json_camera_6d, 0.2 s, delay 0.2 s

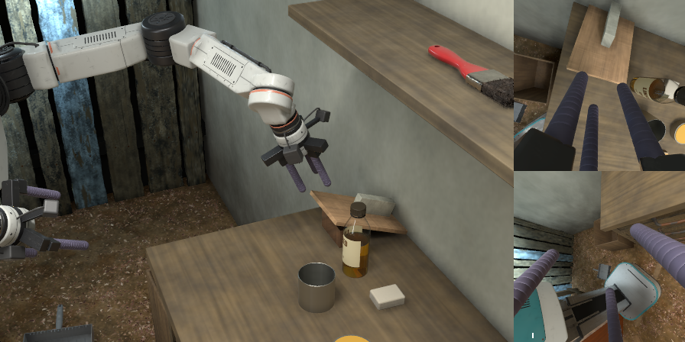R -366 110 1258, 39 14 91, 84 35 -41, 116. L 127 19 1523, 41 70 58, 73 14 -67, 51. Camera 964, -3 -86 -51
{"right": {"position": [-0.366, 0.110, 1.258], "rotation": [0.377, -0.926, -0.019, 0.840, 0.351, -0.414], "gripper": 0.116}, "left": {"position": [0.127, 0.019, 1.523], "rotation": [0.556, -0.697, 0.454, 0.726, 0.141, -0.673], "gripper": 0.051}}

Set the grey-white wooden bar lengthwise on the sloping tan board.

{"done": true}
